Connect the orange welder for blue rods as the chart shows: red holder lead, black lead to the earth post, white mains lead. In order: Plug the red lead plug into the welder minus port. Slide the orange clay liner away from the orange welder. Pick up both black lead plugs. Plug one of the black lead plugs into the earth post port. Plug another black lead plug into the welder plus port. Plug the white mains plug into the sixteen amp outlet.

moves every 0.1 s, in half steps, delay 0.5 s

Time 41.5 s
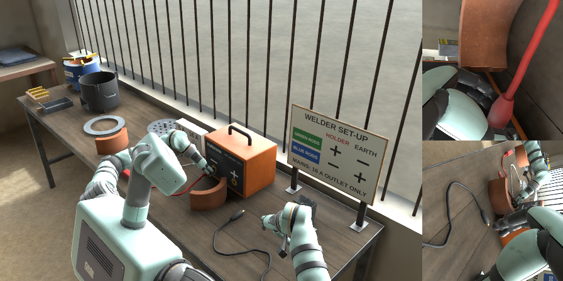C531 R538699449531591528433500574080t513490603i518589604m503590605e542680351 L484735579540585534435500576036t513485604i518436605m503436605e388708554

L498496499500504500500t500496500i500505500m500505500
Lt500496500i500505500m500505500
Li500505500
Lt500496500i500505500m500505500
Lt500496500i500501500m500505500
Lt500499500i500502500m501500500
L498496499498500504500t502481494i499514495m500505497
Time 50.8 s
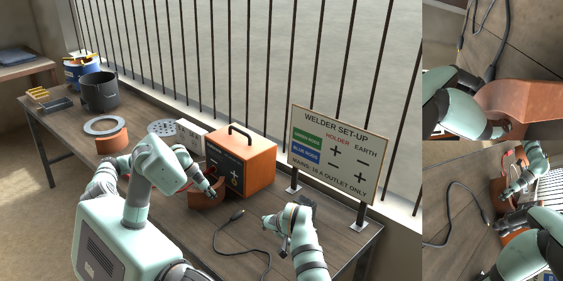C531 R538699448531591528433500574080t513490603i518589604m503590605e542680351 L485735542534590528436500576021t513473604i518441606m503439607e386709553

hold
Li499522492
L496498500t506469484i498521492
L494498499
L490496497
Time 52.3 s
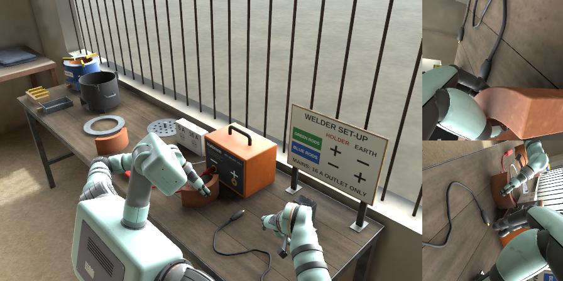C531 R538699448531591528433500574080t513490603i518589604m503590605e542680351 L480736544532590530431500572016t512472604i518445605m504441605e380708552

R520508504t500511501i500489501m500488500 Lt500501500i500499500m500499500
R524510506503502499500t500512500i500488500m500488500 L501496498i501499500m500499500
R529512509t500512500i500489500m500488500 L499494497t500501500i501498500m500498500
R533516511501502498500t500512500i500489500m500488500 L496488498t500501500i500498500m500497500
R536518513t500507500i500496500m500498500 L498476499t500506500i500495500m500494500
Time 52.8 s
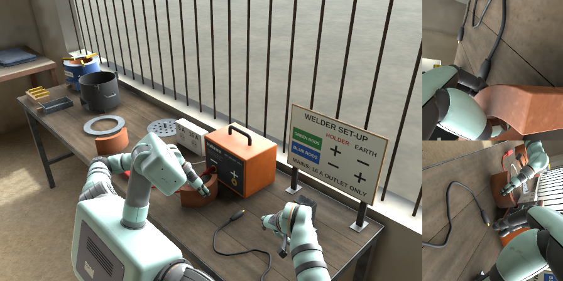C531 R539700449531591528433500574080t513491604i518588605m503588605e543680352 L479736545532590530431500572017t512472604i518444605m504441606e380708552

R542520514501502498500t501524497i500485499m500492499 L499460497t500515500i500490500m500490500
R546522516501504498500t500503500i500497500m500496500 L497444496i500491500
R546524516502504496500t501514498i500489499m500493499 L498434495t500509500i499494500m500496499
R544526515t500493501i500503500m500499500 L510440482m500501499
R540530515501502498500 L524458465500502500500t501501500
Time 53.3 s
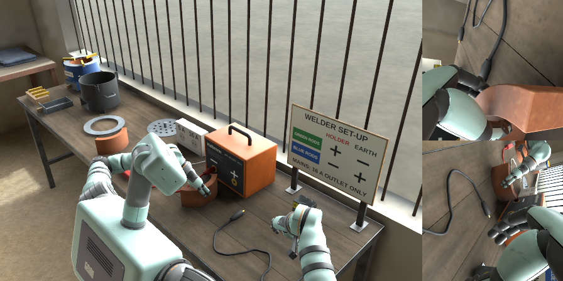C531 R548704452532590529434500575049t513508605i518570606m503570605e545683355 L479734545532590530431500572023t512475604i519442605m504438606e380706552

R535538512t499492501 L546484452
R528544511 L565506447500502500500
R523546508 L574516443501504498500
R518546505 L574518443
R513540505 L567528448
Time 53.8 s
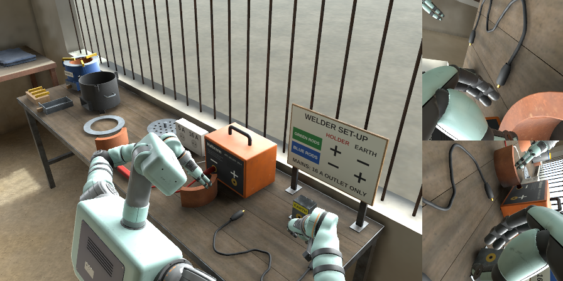C531 R561712457534590529435500576031t513519604i518562605m504565605e548690360 L481720542532590530431500572044t512489604i518433605m504431605e385700555

R512536504 L559538455
R510530503 L546542466
R507524504 L531538476
R502512501 L515522485
hold
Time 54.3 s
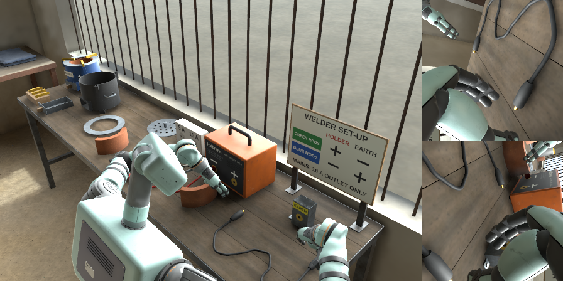C531 R568725460534590529436500576039t513513605i518565605m504566605e549697363 L500723527532590530433499574044t513489604i518432605m504432605e409706555

L498498499500502500500
hold
hold
hold
hold
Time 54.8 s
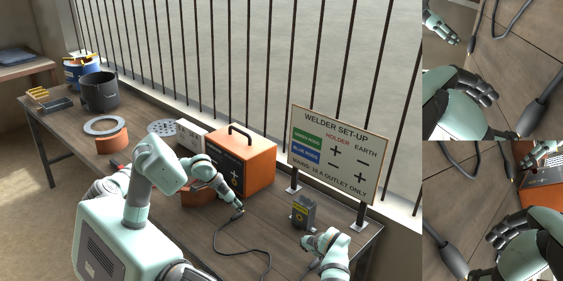C531 R571732461534590529436500577039t513513605i518565605m504566605e549700363 L510732520533590530433500574044t513489604i518432605m504432605e417712552

R497494501 L496496500
R496492500 L495496502
hold
hold
R504520505503496499500 L504520505500498500500t500498500i500502500m500501500
R511542508503494499500 L510540507t500496500i500503500
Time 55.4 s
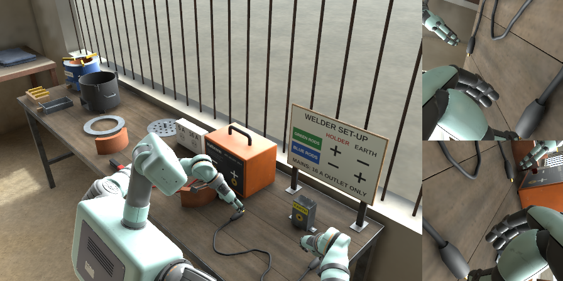C531 R571732461534589529436500577039t513513605i518565605m503566605e549700364 L510732520533590530433499575044t513489604i518432605m504432605e417712552

R511548508501496498500 L510544507498498499500t501486499i500509499m500504500
R506542506501496498500 L506540506t500497500i500502500m500501500
R503534504 L501534503t500502500i500499500m500501500
R501528503 L499526502
R500514500 L500514500
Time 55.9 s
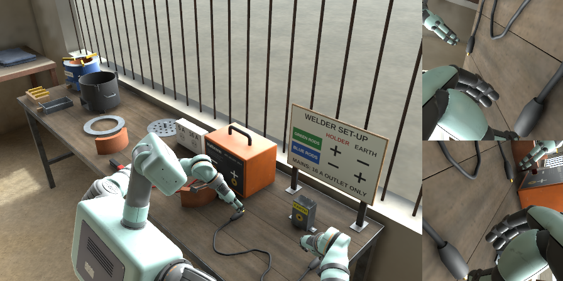C531 R571735462534589530434499575039t513513605i518565605m504566605e549703365 L510736521532590530433499574043t513489604i518433605m504432605e417714552

R498502499 Li500499500
Li500499500
hold
Rt500504500i500497500m500498500 Lt500497500i500503500m500502500
R497498501t500506500i500495500m500496500 L496496500t500495500i500505500m500504500
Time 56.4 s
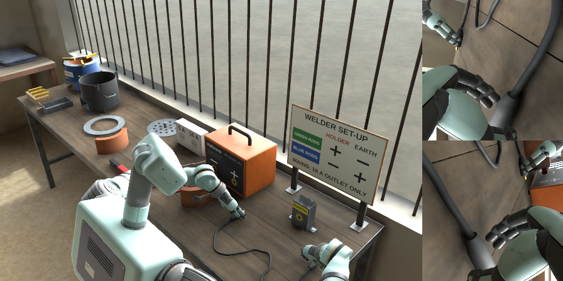C531 R573746463534589532432499574039t513513605i518565605m503566605e549708366 L512746522532590530432500574038t513486604i518435605m504434605e416720550

R497498501497500501500t500506500m500496500 Lm500504500
Rt500505500i500495500m500496500 Lt500496500i500505500m500504500
Rt500505500i500495500m500496500 L498498499502500501500t500496500i500505500m500504500
Rt500504500i500495500m500496500 L498498499i500505500m500504500
Rt500505500i500495500m500496500 Lt500496500i500505500m500504500
Rt500505500i500495500m500496501 Lt500496500i500505500m500504500
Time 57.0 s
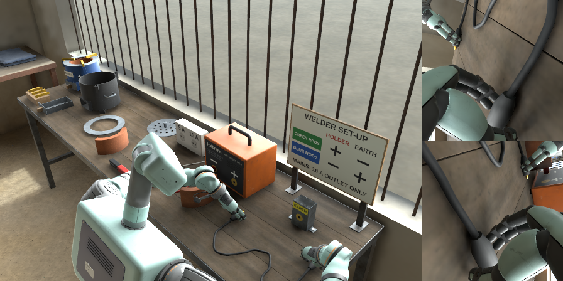C531 R573746463533589531432500574032t513518605i518562605m504562605e549708367 L512746522532590530432500574032t513483604i518439605m504437605e416720550

Ri500495500m500496501 Li500505500m500504500
Rt500500499i500498500m500495500 Lt499499500m500504500
Rt501509497i500494498m500498498 Lt499501500i500500499m500504500
Rt502518494i500489496m500496497 Lm500504500
Rt502525491i500485495m500495497 Lt500498499i500503499m500499500
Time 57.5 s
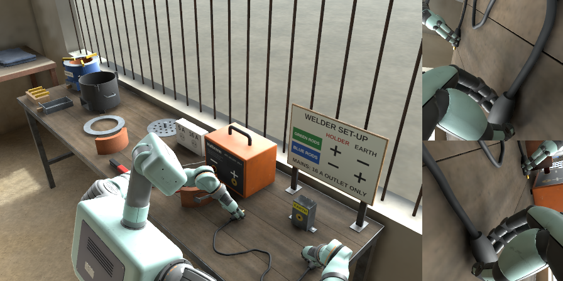C531 R573746463533589531432500574020t513524605i517557606m504557605e549708367 L512746522532590530432499574022t513479604i517445606m504443605e416719550

R498496499m500494497 L498494499t501488497i500508498m500501499
R498484499t502522492m500493498 L498484499t502480494i500513496m500504498
R497468501i499485495 L497470501t502476492i499516495m500507497
R490452510t502515495i499490497m500495499 L494458506502500501500t501484495i499512496m500505498
R481444522 L493454512506500506500t501484495
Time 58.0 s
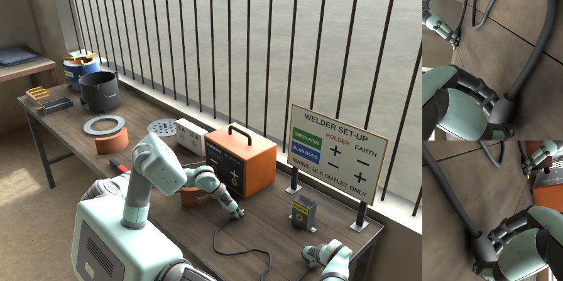C531 R573746463533589531432500574017t513526604i518555605m503556605e549708367 L512746522532590530432499574020t513480605i517446605m504447605e416719550

R469446540499502502500t502517494i500488496m500495498 L492462527511502513500t502482494i500514495m500506498
R459450559498502504500t502520493i500487496m500494498 L489470542516504520500t502479493i500515494
R451454569496500503500t503522492i499485495m500493497 L486474547519504524500t503478492i500516494m500507497
R451460569496500503500 L485474549519502524500
R453480570498502504500 L482476550516502520500
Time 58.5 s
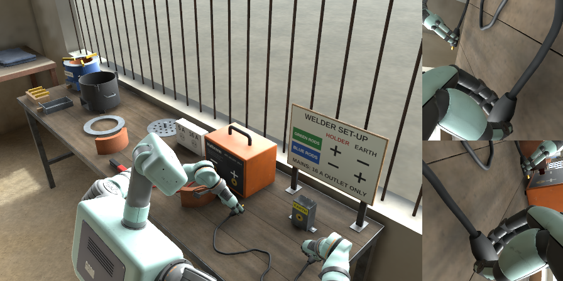C531 R572737466533589530432500574017t513526604i517555605m503556605e550704369 L511738524530590532432496574017t513477604i517447605m504447605e417714552

R457504570498502504500 L480482550514502517500
R465520561 L475492550509502509500
R475526550499500502500 L473498549
R492518539 L475500541
R508508527 L479500530
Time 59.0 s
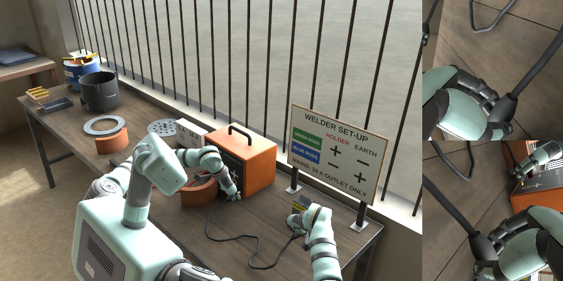C531 R560728484531591527434500575017t513526604i517555605m503555605e555703386 L507732537513588546438471573017t513477604i519448605m504447605e420699555

R509502512 L487498516502498501500
R504498502
hold
hold
hold
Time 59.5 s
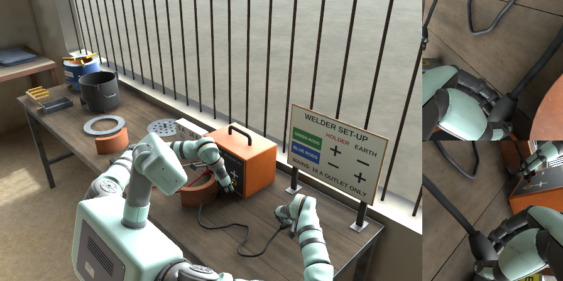C531 R556734497530592526434500575017t513526604i517555605m503555604e554706399 L501732550510586549440466572017t513477604i519448605m504447605e414697556

hold
R499496497 L499496497
Rt501522492m501494498
R499498497 L499496497
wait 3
R503500499498500504500 L502500501497500501500
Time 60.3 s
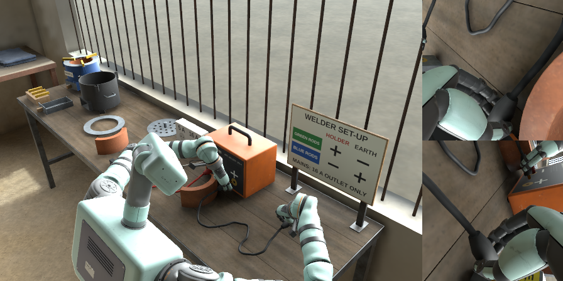C531 R557734498530592526434500575017t513526604i517555605m503555604e554706400 L501732550510586550440465572017t513477604i519448605m504447605e414696556

R506504501497500505500 L505504503496500503500
R508506502497502505500 L507504504
R506504501498502504500 L504502505499500502500t503478493i498517494m500506498
R504500502499500502500 L502500501
R502498501 L502498501497500501500
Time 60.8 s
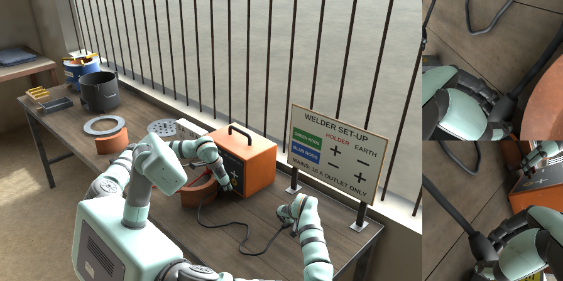C531 R557734498529592526434500575017t512526604i517555605m504556605e554707400 L501732550510586550440465572017t513477604i519448605m504447605e414697556

R504498502 L504498502
R505496503 L504498502500500500500
R504496505 L504496505
R504496505 L504496505
R504496505t503521492 L503496504
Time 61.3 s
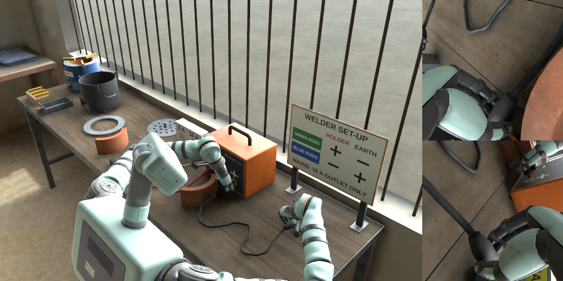C531 R559736499526594524434499575017t512526604i517555605m504556605e554707401 L503734551508587548440466573017t513477604i517448606m503447605e416697556

R504496505 L503496506
R507498504
R507498504
hold
hold
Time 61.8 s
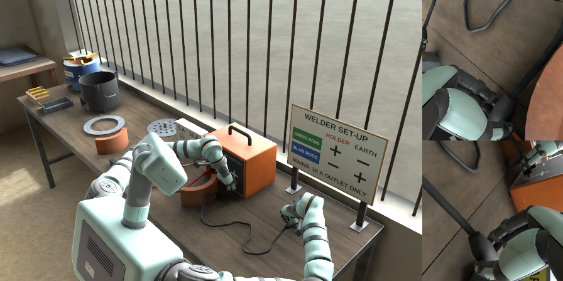C531 R561736500526594524434499575017t512526604i517555605m504556605e554707403 L504734553508588547441466573017t513477604i517448606m503447605e417697556

R505498503t503526489i500481493m500491497 L503498506t502474489i499521490m500508497
R508498502t506539477i500472486m500486494 L505496507t505461478i499530483m501513494
R510496503t507543471i499468483m500484493 L506496510t506456472i497533479m501515493
R512498504t507544470i498467481m500482492 L506498510t506453470i494534479m500517492
R515498506 L506498510
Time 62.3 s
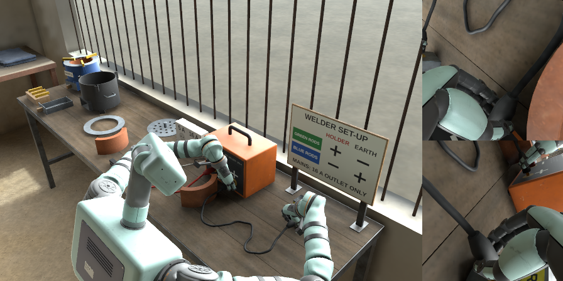C531 R562736501526594524434499575017t513526604i517555605m504556605e554707404 L504734553508588547441466573017t514476604i517448606m504447605e418697556

R514498503 L508496511i497535478
R516498504498502499500 L508496515
R519500506 L510496519t507454469i497533480
R519500508 L512498520
R520502509 L512498520
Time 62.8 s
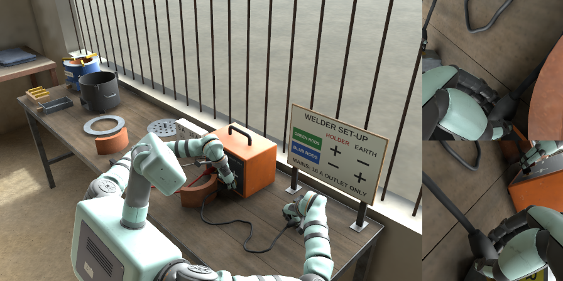C531 R563736502526594524434499575015t513527604i518555605m503556605e554706406 L505734554508588547441466573015t513476604i519448605m503447605e419697555

hold
hold
hold
hold
hold
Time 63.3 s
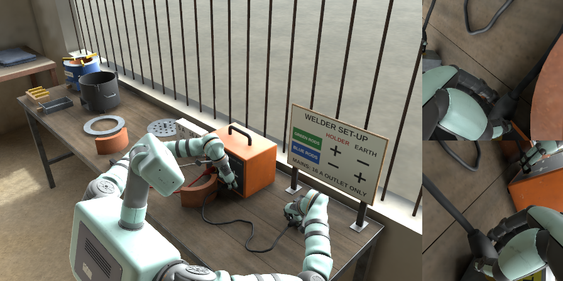C531 R564736502525594523433500574015t514528604i519555605m502556605e553706408 L506733555508588546442466574015t514475604i519448606m501446605e420697555

hold
hold
R507498499 L502498508
R500498496 L497498501
R497496496t506543469i497467482m502482492 L496496498
